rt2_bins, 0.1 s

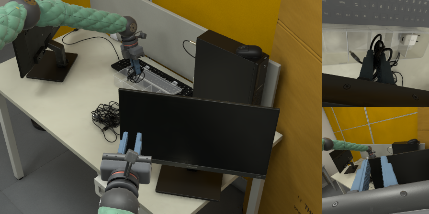R 586 129 555, 10 99 4, 100 -10 0, 22. L 563 1029 113, 19 -18 -96, 60 -76 26, 9. Camera 638 -735 1373, 1 77 -64, 100 -1 1

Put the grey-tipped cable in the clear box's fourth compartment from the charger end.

0 128 128 128 128 128 128 205 126 130 126 129 128 127 237
